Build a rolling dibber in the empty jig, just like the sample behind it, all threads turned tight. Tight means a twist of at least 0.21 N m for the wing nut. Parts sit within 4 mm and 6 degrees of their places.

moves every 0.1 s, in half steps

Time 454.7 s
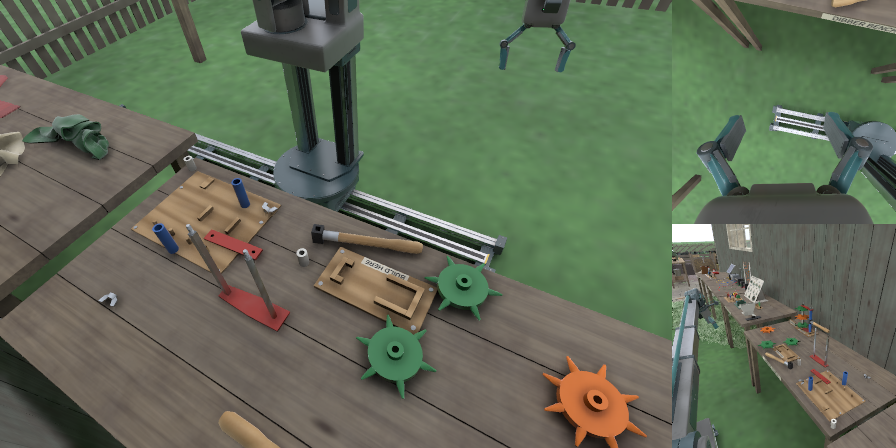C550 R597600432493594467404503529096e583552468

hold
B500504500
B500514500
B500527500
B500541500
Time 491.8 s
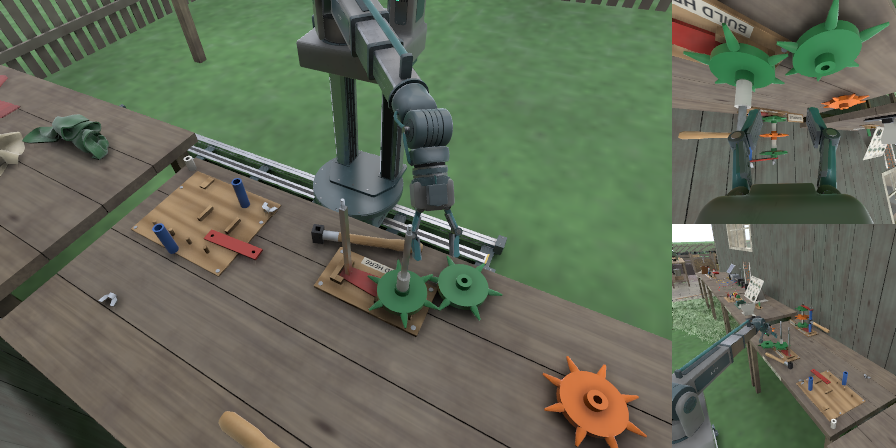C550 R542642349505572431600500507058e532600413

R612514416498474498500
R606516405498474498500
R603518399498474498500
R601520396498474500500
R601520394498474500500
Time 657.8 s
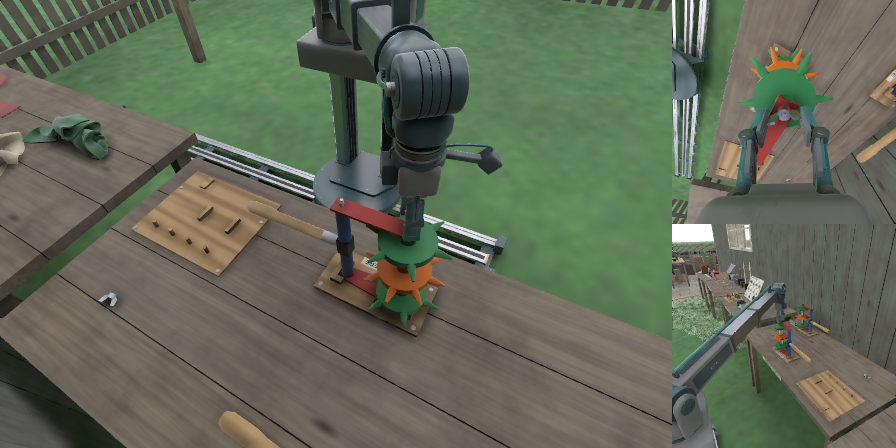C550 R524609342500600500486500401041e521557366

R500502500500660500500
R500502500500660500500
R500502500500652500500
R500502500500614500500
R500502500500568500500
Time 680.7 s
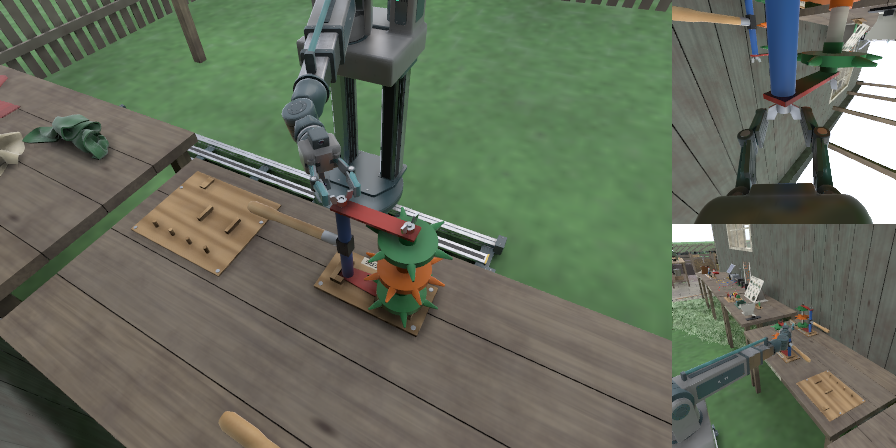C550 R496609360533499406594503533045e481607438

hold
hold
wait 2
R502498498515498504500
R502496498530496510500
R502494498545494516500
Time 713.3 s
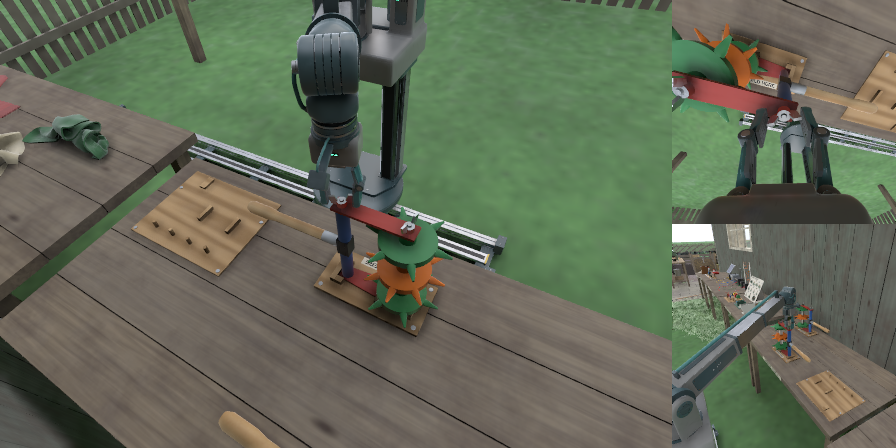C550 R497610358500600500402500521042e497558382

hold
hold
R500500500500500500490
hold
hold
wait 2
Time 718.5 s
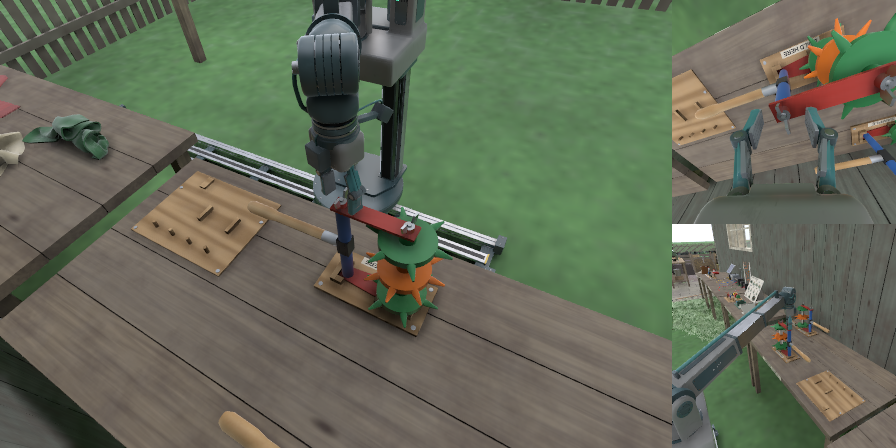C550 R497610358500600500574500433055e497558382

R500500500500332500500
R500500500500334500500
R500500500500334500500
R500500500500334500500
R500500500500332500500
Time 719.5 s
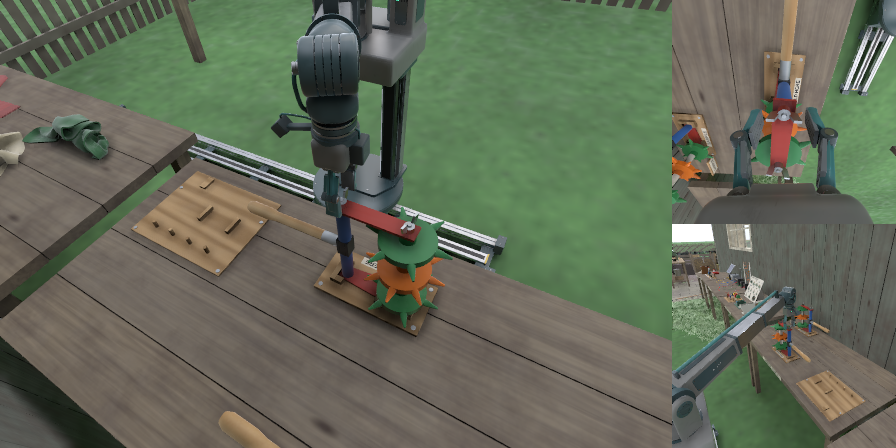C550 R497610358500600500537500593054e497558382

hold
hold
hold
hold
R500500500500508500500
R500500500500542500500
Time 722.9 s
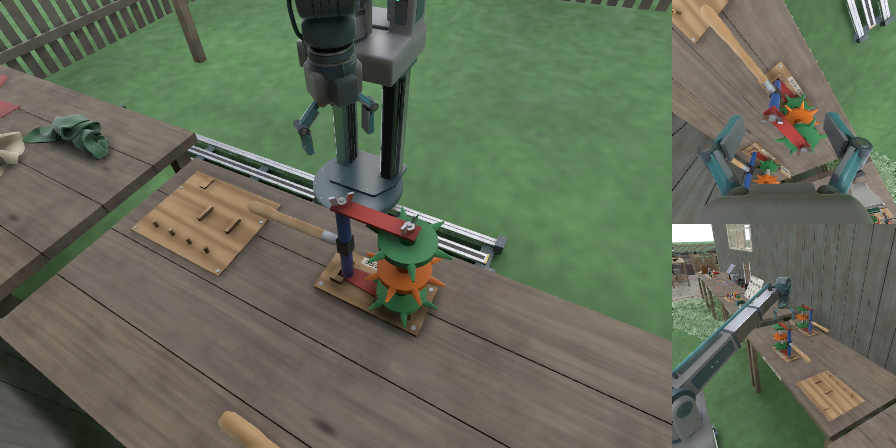C550 R497592374500600500591500542096e498543397

hold
hold
hold
hold
hold
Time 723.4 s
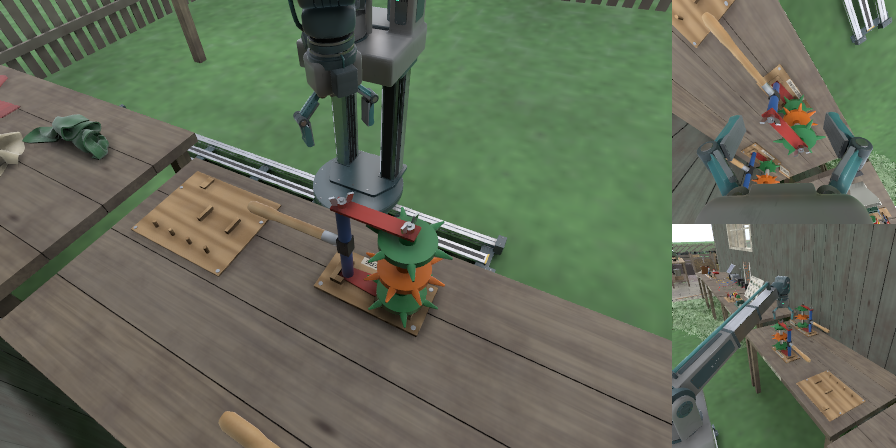C550 R497590376500600500591500542096e498541399

hold
hold
hold
hold
hold
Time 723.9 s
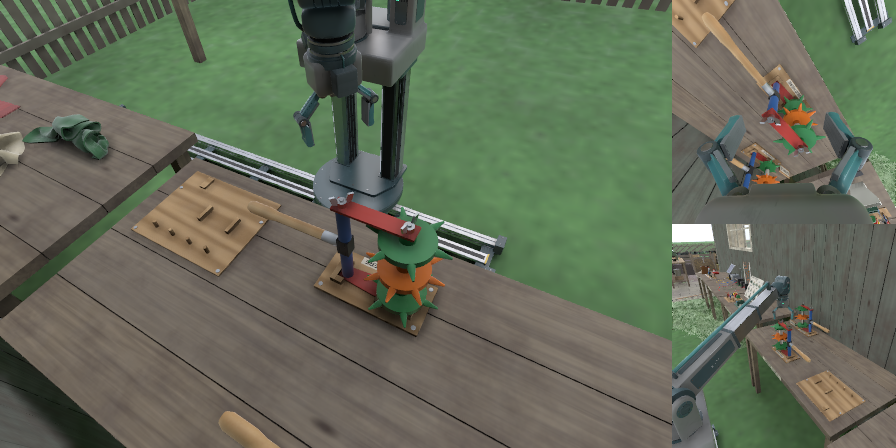C550 R497590376500600500591500542096e498541399

done
